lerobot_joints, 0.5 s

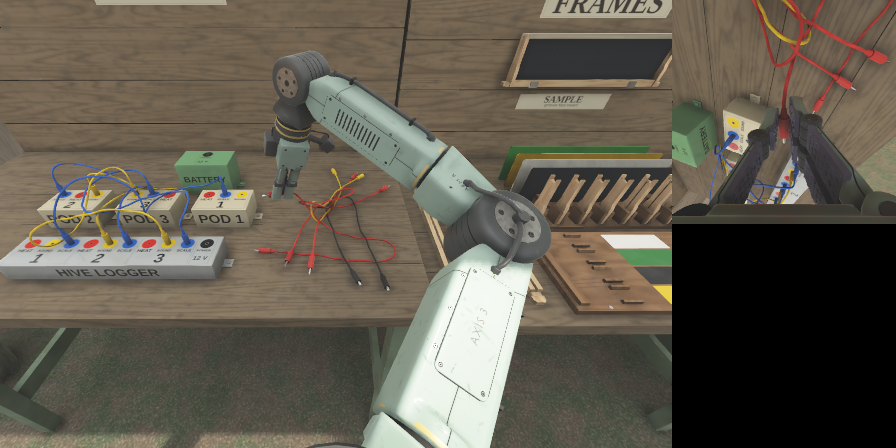R joints 40 98 -68 92 100 -93 -50, 781 117 146, 18 26 -95, -94 -24 -24, 11. Torso joints 611. Base. Head 0 40. Camera 241 0 501, 77 0 -64, 0 -100 0
{"j1.pos": 39.8, "j2.pos": 98.2, "j3.pos": -68.3, "j4.pos": 91.7, "j5.pos": 99.7, "j6.pos": -92.8, "j7.pos": -50.5, "grip.pos": 9, "t1.pos": 611.4, "forward.pos": 0.0, "left.pos": 0.0, "turn_left.pos": 0.0, "pan.pos": 0.0, "tilt.pos": 40.1}

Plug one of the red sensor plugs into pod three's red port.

{"j1.pos": 51.3, "j2.pos": 97.3, "j3.pos": -54.2, "j4.pos": 104.5, "j5.pos": 92.8, "j6.pos": -82.9, "j7.pos": -68.0, "grip.pos": 0, "t1.pos": 612.0, "forward.pos": 0.1, "left.pos": 0.0, "turn_left.pos": 0.0, "pan.pos": 0.0, "tilt.pos": 40.1}
